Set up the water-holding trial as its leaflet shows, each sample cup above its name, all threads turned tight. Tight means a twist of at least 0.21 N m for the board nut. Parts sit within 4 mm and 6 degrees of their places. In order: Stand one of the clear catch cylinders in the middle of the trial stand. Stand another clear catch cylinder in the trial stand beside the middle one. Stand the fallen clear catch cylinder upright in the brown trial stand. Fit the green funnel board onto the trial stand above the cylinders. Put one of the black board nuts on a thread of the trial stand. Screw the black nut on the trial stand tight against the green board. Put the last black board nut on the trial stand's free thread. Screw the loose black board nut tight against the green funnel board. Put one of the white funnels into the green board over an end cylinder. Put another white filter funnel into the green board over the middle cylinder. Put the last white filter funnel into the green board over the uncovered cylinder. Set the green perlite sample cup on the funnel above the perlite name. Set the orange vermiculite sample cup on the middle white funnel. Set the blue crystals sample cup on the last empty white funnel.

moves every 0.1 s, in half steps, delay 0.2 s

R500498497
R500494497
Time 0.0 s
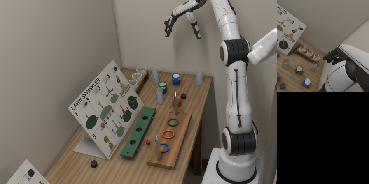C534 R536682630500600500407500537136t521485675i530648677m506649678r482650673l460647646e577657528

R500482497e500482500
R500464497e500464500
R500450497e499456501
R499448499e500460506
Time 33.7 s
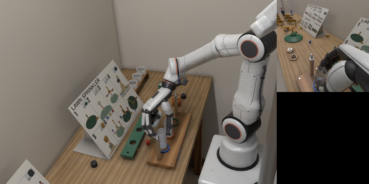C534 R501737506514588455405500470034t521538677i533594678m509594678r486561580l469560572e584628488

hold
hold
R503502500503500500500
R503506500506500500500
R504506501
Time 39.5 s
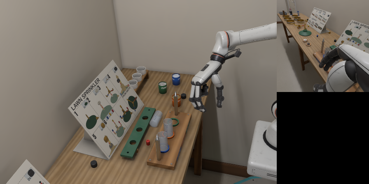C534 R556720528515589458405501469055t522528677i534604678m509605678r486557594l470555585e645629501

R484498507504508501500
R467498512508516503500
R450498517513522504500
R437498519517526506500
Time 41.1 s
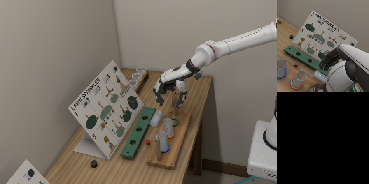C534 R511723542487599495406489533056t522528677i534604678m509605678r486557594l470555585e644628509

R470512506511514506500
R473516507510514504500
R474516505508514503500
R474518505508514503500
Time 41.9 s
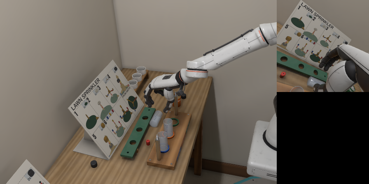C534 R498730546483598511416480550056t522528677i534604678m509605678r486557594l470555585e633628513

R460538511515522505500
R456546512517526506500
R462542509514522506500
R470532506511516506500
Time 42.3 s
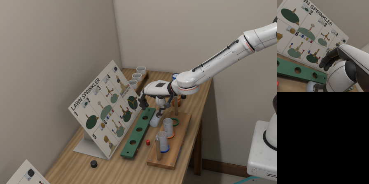C534 R490738549483596523425472560056t522528677i534604678m509605678r486557594l470555585e619629513

R486516505507510504500
hold
hold
hold
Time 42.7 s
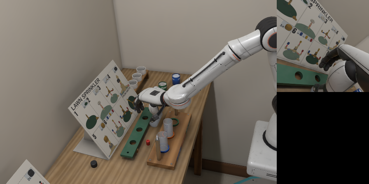C534 R484743550483594531433466566056t522528677i534604678m509605678r486557594l470555585e605633512

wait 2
R504498501
hold
R504498501
hold
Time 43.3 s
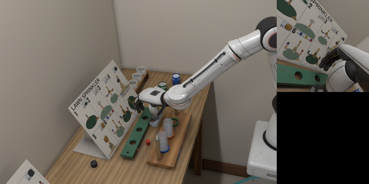C534 R484743550482593531433466566056t522528677i534604678m509605678r486557594l470555585e605633512

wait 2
R503516500
R501534499
R503542500501500499500
R503536503
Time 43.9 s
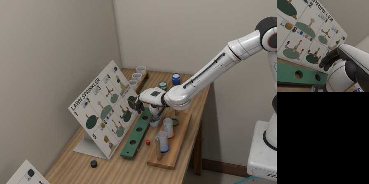C534 R485747550483594531433466566056t522528677i534604678m509605678r486557594l470555585e603634512

R505524509
R508512514
R510502519
R511500523
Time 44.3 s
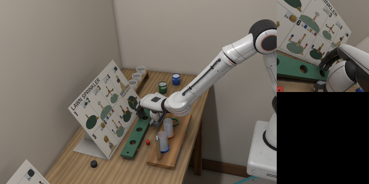C534 R485753552483593532433466565056t522528677i534604678m509605678r486557594l470555585e599635513

R512498527
R512498530
R512496530
R514498529
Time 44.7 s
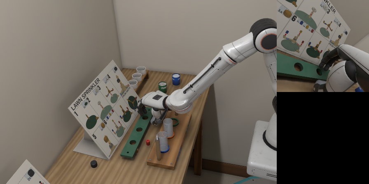C534 R487753557483593531432466565056t522528677i534604678m509605678r486557594l470555585e600634515

R514498529
R512498530
R512498530
R512498530t499501500
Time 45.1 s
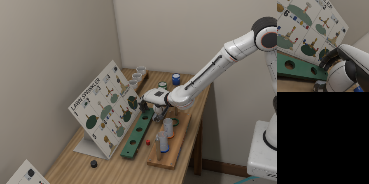C534 R489753563483593531432466565056t522528677i534604678m509605678r486557594l470555585e601634516

R511498526
R509498521
R508498517
R507496513
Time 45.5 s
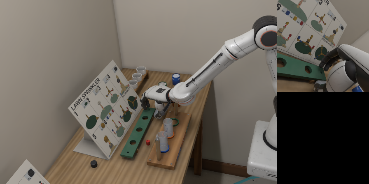C534 R491753569483593531432466565055t521528677i534604678m509605678r486557594l470555585e603634518

R503488503
R499476493
R500462492
R501454496
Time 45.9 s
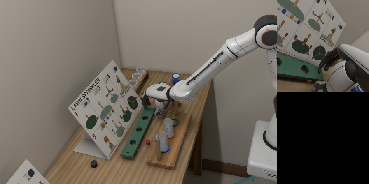C534 R491751570483593531433466565055t521529677i534604678m509605678r486557594l470555585e604633518

R501454499
R500462500
R501478501
hold
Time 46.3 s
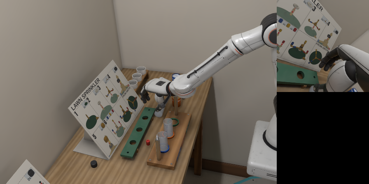C534 R491743570483593532433466565055t521529677i534604678m509605678r486557594l470555585e609632517

hold
hold
R503470503497498500500m500499500
R507446507494496500500
R514444514490492501500
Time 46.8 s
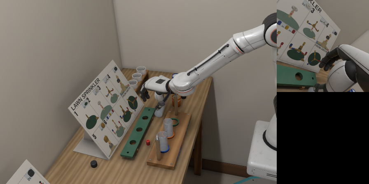C534 R491741570483594531432466565055t521529677i534604678m509605678r486557594l470555585e612631517

R517460520486488500500
R518466524483486500500
R514476520484488501500
R511490514487492501500
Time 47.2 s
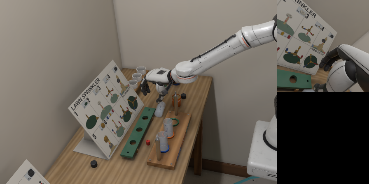C534 R493732572482595524429471564054t521529677i534604678m509604678r486557594l470555585e619629516

R510500510490494498500
R510500513492494500500
R510498513490494501500
R508498511490494501500
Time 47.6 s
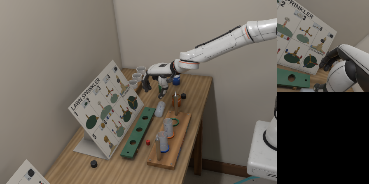C534 R495729575481597513424477561054t521529677i534604678m509604678r486557594l470555585e622629517

R508500511492494500500
R510504510492494500500
R510506510492492500500
R507506510492492500500
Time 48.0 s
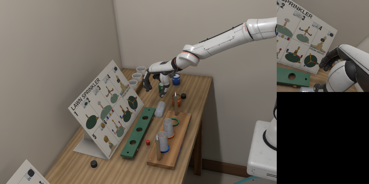C534 R497729577481598505421482558054t521529677i534604678m509604678r486557594l470555585e622629518

R505506509490494501500
R507506507490494501500
R507506507492492500500
R508512511486490500500
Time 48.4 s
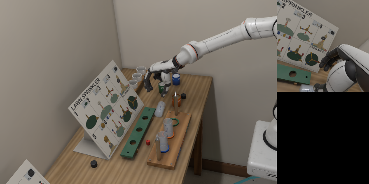C534 R498731579481598496417486555054t521529677i534604678m509604678r486557594l470555585e621629520

R510520516480486500500
R510524519477482500500
R511528517473480501500
R510534519470478501500
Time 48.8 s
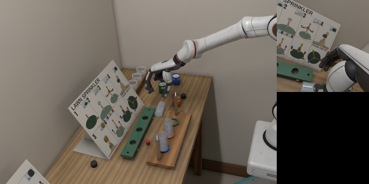C534 R499735580483597483413493548054t521529677i534604678m509604678r486557594l470555585e616631526

R510538519470478501500
R508536517473480501500
R508530511476482501500
R505522509482486501500
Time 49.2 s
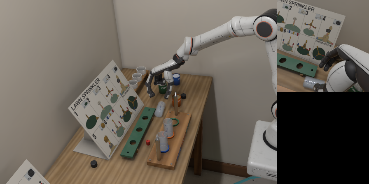C534 R501741583487592464406501535054t521529677i534604678m509604678r486557594l470555585e609635537

R504512504
R504502501497500500500
hold
R501498499
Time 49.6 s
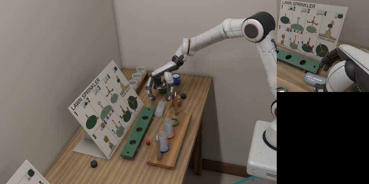C534 R502746584491587451403504525054t521529677i534604678m509604678r486557594l470555585e603641546

hold
hold
R500498497
R500498494
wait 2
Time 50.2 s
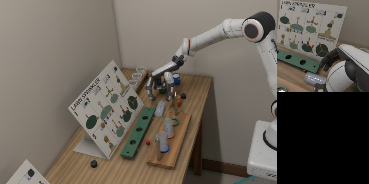C534 R502746584491587451403505526054t521529677i534604678m509604678r486557594l470555585e603641546

R503500500
R501516501
R501534501
R503538500500498500500
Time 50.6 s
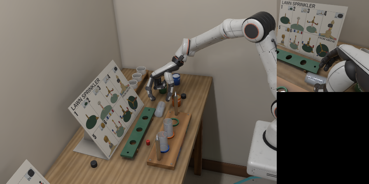C534 R502746584491587451403504526054t521529677i534604678m509604678r486557594l470555585e602641546

R501534499
R501530499500500500500
R503528497
R501516499
